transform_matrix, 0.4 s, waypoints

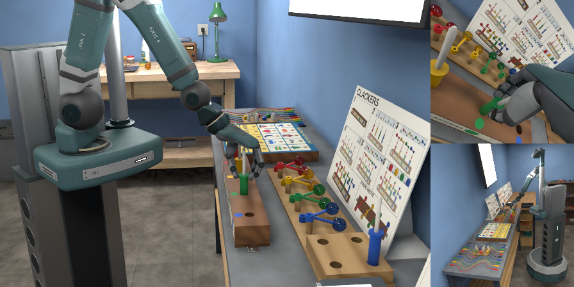R 381 273 112, 4 0 -100, 76 65 2, 22, tips 15 25 124, 24 62 126, 6 63 126. Base. Camera 1100 -461 541, -71 63 -32, 67 74 -2
matrix: -0.648 0.761 0.036 0.381 0.761 0.648 -0.005 0.273 -0.027 0.024 -0.999 0.112; gripper: 0.022; thumb: 0.015 0.025 0.124; index: 0.024 0.062 0.126; middle: 0.006 0.063 0.126
base: 0.000 0.000 0.000

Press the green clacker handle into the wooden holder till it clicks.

matrix: -0.647 0.761 0.041 0.440 0.762 0.648 -0.004 0.265 -0.030 0.028 -0.999 0.155; gripper: 0.065; thumb: 0.015 0.007 0.124; index: 0.024 0.087 0.125; middle: 0.006 0.087 0.125
base: 0.000 0.000 -0.001
